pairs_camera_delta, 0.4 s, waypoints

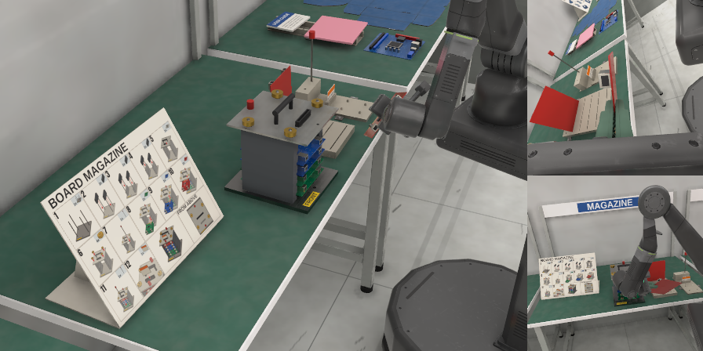R 307 -149 1875, 2 -10 100, 80 60 4, 1. Base. Camera 1906, 0 -83 -55

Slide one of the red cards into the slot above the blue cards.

position x=+18 y=+63 z=-54 rotation rx=+9.6 ry=-39.2 rz=+14.3 grip=-1 | base forward=+0 left=+0 turn_left=+0.0
